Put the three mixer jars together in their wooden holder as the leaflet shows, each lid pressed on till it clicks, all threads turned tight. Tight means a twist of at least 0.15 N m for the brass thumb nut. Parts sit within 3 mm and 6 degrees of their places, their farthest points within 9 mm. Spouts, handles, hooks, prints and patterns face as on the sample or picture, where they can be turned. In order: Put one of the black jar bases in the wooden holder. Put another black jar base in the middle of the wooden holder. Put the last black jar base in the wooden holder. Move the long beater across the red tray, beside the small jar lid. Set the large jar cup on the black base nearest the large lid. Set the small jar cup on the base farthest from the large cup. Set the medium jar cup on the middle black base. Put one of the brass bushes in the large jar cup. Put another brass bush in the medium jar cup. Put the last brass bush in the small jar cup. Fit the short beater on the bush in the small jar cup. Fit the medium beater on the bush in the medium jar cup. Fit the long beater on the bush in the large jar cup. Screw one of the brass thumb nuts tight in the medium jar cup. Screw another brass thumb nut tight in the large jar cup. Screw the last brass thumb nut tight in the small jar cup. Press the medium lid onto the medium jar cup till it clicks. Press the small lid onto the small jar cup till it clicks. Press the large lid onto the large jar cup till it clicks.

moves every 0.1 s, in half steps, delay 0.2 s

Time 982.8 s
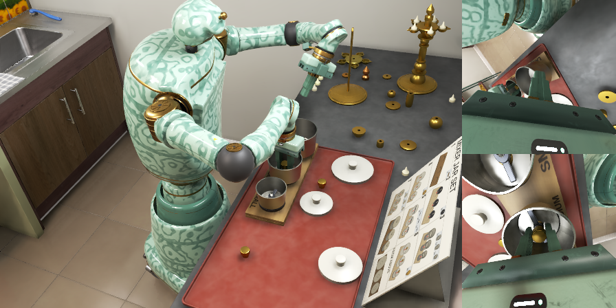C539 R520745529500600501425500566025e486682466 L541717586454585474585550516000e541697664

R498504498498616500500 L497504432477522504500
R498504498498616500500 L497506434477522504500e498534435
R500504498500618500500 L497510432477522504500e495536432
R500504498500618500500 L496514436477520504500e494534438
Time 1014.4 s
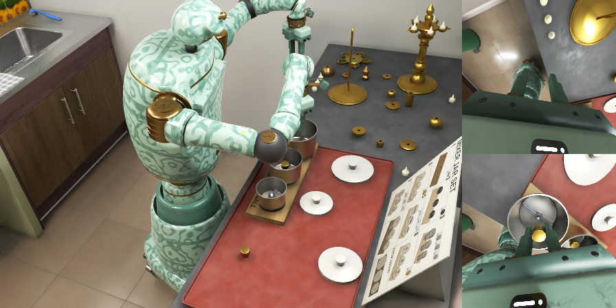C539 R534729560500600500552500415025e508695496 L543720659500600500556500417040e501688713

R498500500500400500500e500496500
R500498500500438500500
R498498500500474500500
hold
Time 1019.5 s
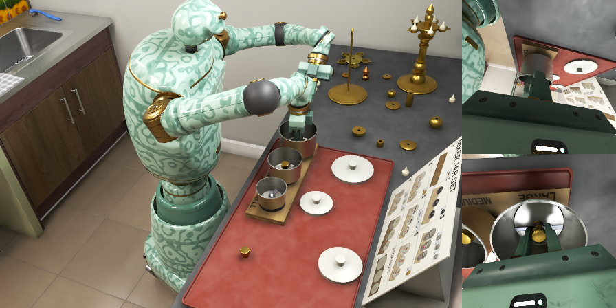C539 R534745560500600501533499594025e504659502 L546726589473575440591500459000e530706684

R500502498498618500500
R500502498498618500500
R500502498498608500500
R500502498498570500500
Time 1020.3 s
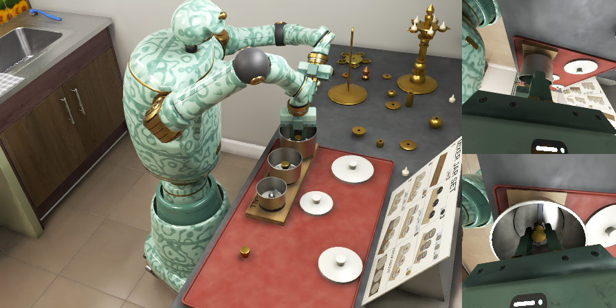C539 R534745560500600500599500487025e500645516 L545726589473575440591500459000e530706684

R500498498500500500511
hold
L498500500
R500498500
R500496502500498500500
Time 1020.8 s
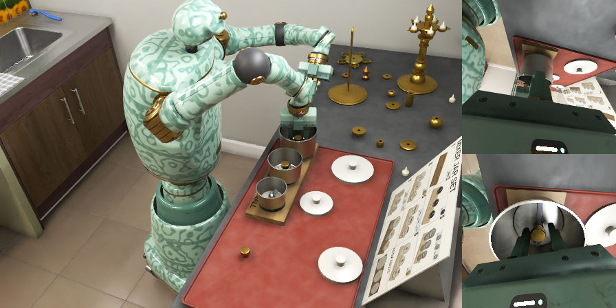C539 R534745560500600500599500487036e500645515 L546726589473575440591500459000e530706684

R500492502500484500500
R500488502500464500500
R498490502500434500500
R498496502500406502500
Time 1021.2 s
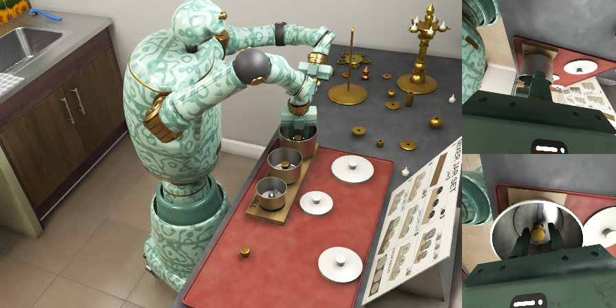C539 R534744560500600500600500494036e500645515 L546726589473575440591500459000e530706684

R500500500500392502500
R500500500500388500500
R498500500502388500500
R498500502502390500500
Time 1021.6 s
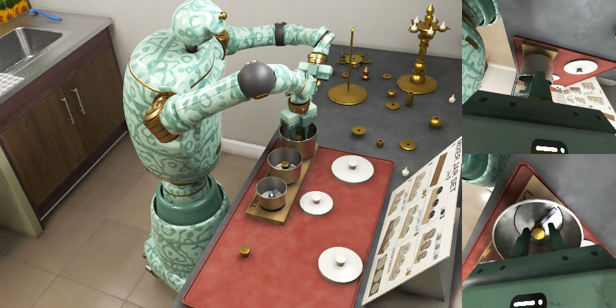C539 R534743560500600500581500558036e502651508 L546726589473575440591500459000e530706684

R500500500500390502500
R498500500500388502500
R498500502500388500500
R498500502502388500500
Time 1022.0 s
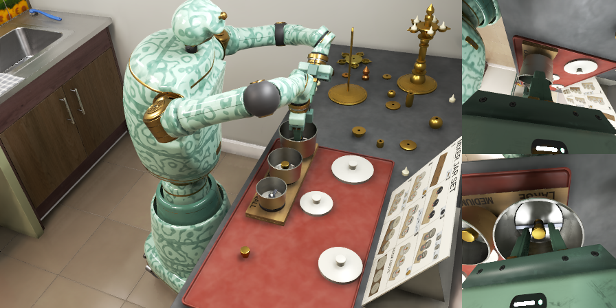C539 R534743560500600500505500600036e505663500 L546726589473575440591500459000e530706684

R500498500500388500500
R500498500500388500500
R498500500500388500500
R498500500500388502500
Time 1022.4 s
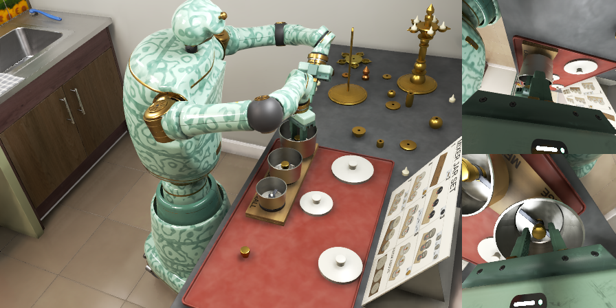C539 R534743560500600500439500579036e506669497 L546726589473575440591500459000e530706684

R500500500500388502500
R500500502500388500500
R498500502502388500500
R498500502502388500500
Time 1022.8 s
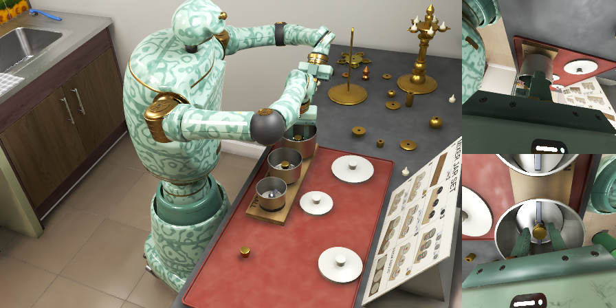C539 R534743560500600500401500511036e507678495 L546726589473575440591500459000e530706684

R500500500500390500500
R500498500500388500500
R498498502500386500500
R498500502500388500500
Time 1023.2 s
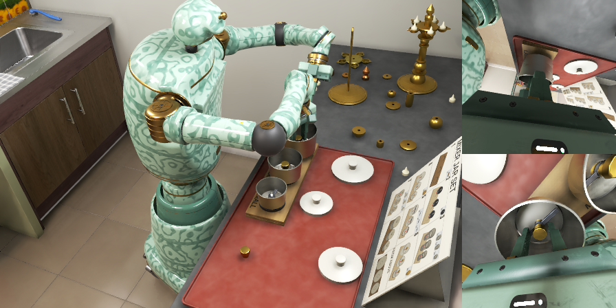C539 R534743560500600500423500436036e507686493 L546726589473575440591500459000e530706684

R498500500500390500500
R500500500500388500500
R500500500500388500500
R498500502502386502500e498546510
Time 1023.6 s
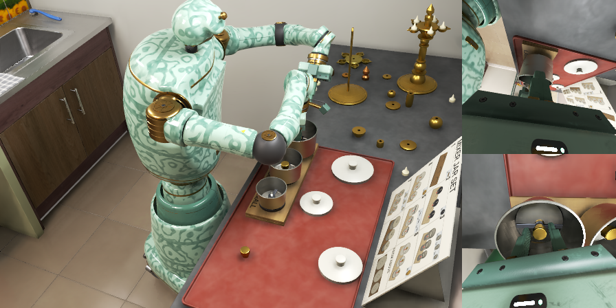C539 R534743560500600500493500400036e507694494 L546726589473575440591500459000e530706684

R498498502500388502500
R500500502500390500500
R500500500500388500500
R498500500502388500500e493542513
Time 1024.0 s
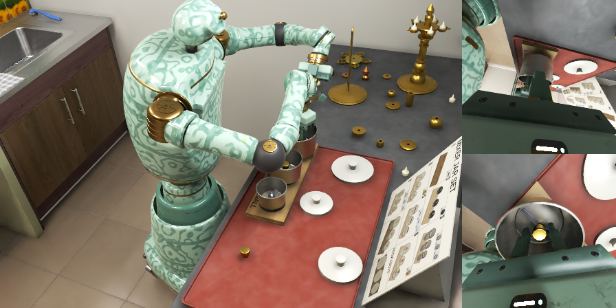C539 R534743560500600500568500427036e507703495 L546726589473575440591500459000e530707684

R498498500502388500500
R498498502500396500500
R500500502500432500500
R500500500500474500500
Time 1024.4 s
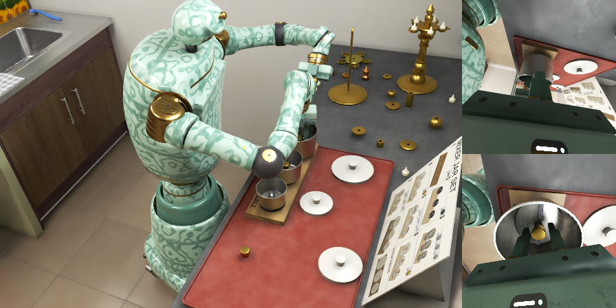C539 R534743560500600500600500498036e505711498 L546726589473575440591500459000e530706684

hold
R498498500500502500464
hold
hold
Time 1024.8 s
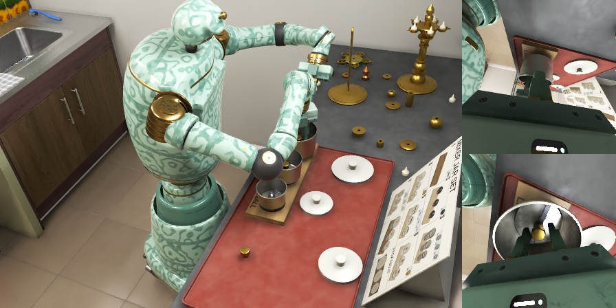C539 R534743560500600500598500519036e505713499 L546726589473575440591500459000e530706684

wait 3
R500504500
R500506500498508500500
R500506500498546500500e500496498
R500506500500588500500
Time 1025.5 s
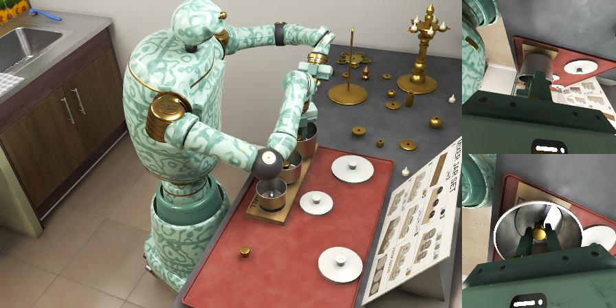C539 R534743560500600500598500517025e505713499 L545726589473576440591500459000e530706684

R498506500500612500500
R498506500500616500500
R498506500498616500500e505466487
R498506500498618500500
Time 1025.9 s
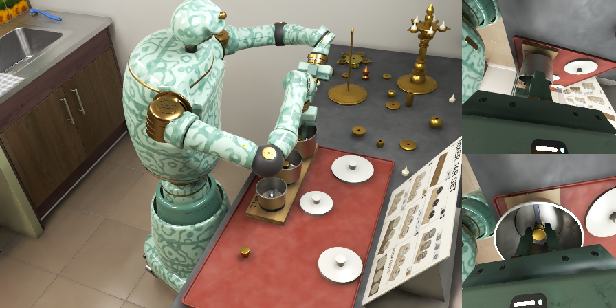C539 R534743561500600500590500457025e506709497 L545726589473575440591500459000e530706684

R498506500498618500500
R498506500500618500500
R496506499500618500500
R496506499498616502500e502466498
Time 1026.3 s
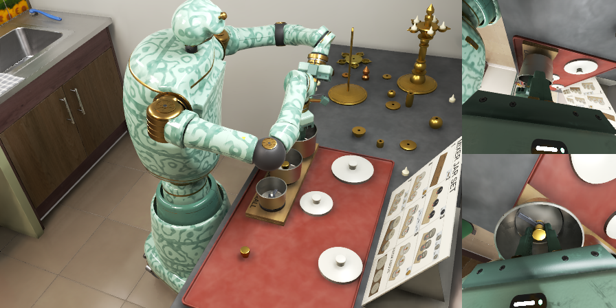C539 R534743560500600500529500404025e507700495 L545726589473576440591500459000e530707684

R496506501498618502500
R498506502498618500500
R498506500498616500500
R498506500500618500500
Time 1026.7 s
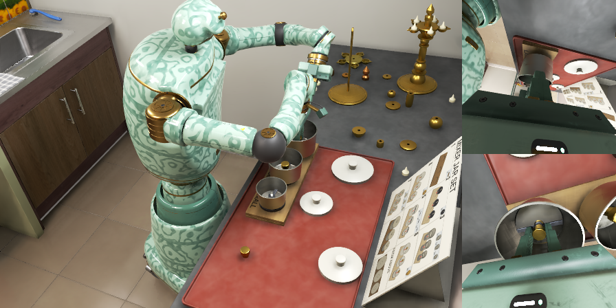C539 R534743560500600500449500414025e507692493 L545726589473576440591500459000e530706684

R498506500500616500500
R500506502500618500500
R500506502500616500500
R500506500500618500500
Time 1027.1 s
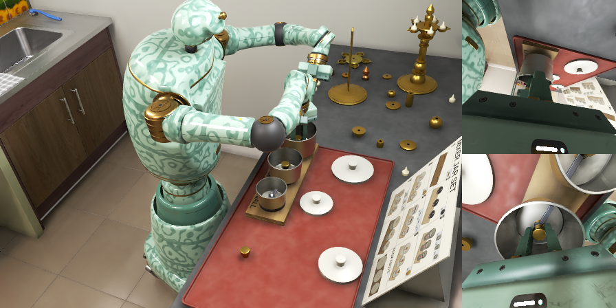C539 R534744560500600500402500479025e507683494 L545726589473576440591500459000e530706684

R500506500498618500500
R502506500498618500500
R502506500498618500500
R502506500498616498500
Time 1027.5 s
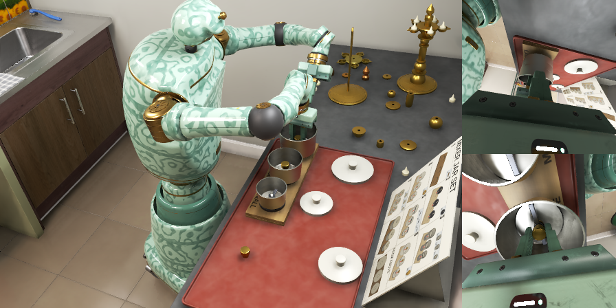C539 R534744560500600500419500559025e506674495 L545726589473576440591500459000e530706684

R502504500498616498500
R502504498498616500500
R502504498498620500500
R502504498498618500500
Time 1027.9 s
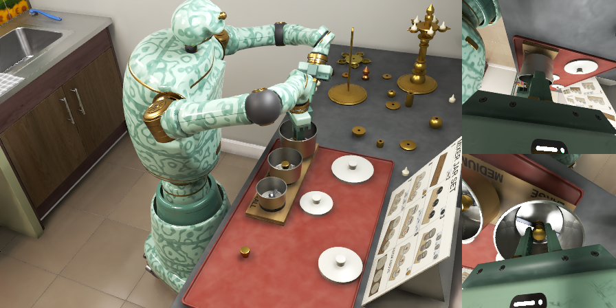C539 R534744561500600500489500599025e505665499 L545726589473576440591500459000e530706684

R500504498498618498500
R501504496496618499500
R501504496498618500500
R501504496498610500500
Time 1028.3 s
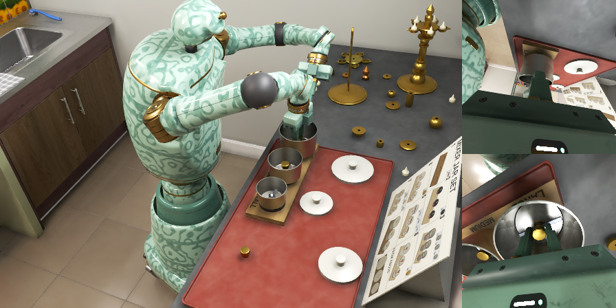C539 R534744561500600501566499575025e503656504 L545726589473575440591500459000e530706684

R501504496498570500500
hold
R501504496498506500500
hold
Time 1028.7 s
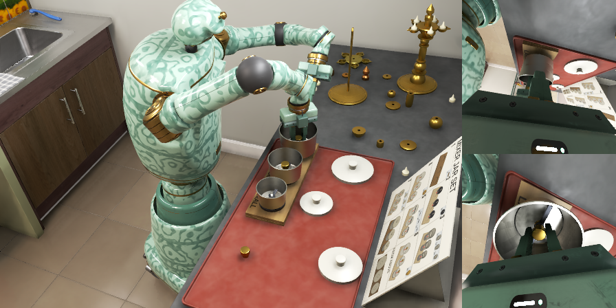C539 R534744561500600501597500522025e501648511 L545726589473575440591500459000e530706684

hold
R501500496
R501498496498500500511
hold
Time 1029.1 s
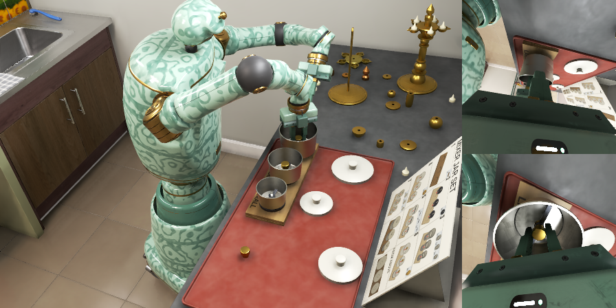C539 R534744561500600500598500522025e501648511 L545726589473575440591500459000e530706684

hold
hold
R498500500500494500500
R498500500502454500500
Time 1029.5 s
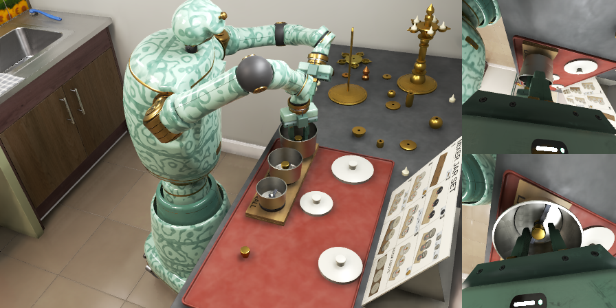C539 R534744560500600500598500522036e501648511 L546726589473575440591500459000e530706684

R498500500502412500500
R498500500500390500500
R500500500500386500500
R500500502500384502500
